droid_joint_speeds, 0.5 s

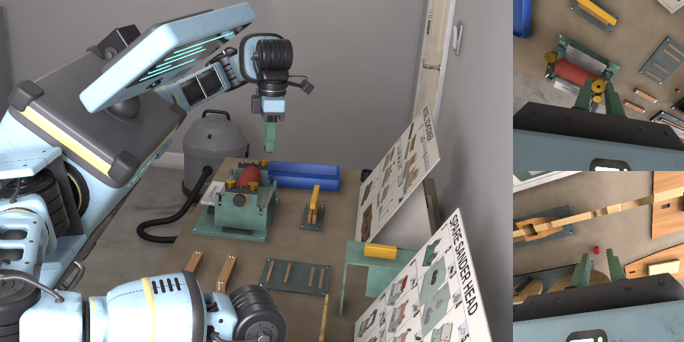R joints 136 74 -106 99 91 -82 24, 503 -464 40, 7 -1 -100, 1 -100 1, 29. L joints 142 63 -79 124 -66 108 -99, 387 285 212, 0 0 -100, 27 -96 0, 23. Torso joints 318. Base. Camera 600 -1182 752, -15 91 -38, 98 18 4

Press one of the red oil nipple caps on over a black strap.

[-0.04, -0.02, -0.01, -0.01, -0.02, 0.05, 0.01, 0.74, 0.00, 0.00, 0.00, 0.00, 0.00, 0.00, 0.00, 0.86, 0.000, 0.000, 0.000, 0.000]
